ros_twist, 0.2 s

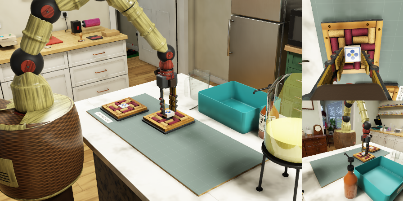R 513 -362 79, 0 0 -100, -93 37 0, 45. Base. Camera -879 -1191 832, 76 51 -40, 54 -84 -5

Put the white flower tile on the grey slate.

twist: {linear: {x: -0.001, y: 0.002, z: -0.010}, angular: {x: 0.00, y: 0.00, z: 0.00}}
gripper: {position: 0.042}
cmd_vel: {linear: {x: 0.000, y: 0.000}, angular: {z: 0.00}}
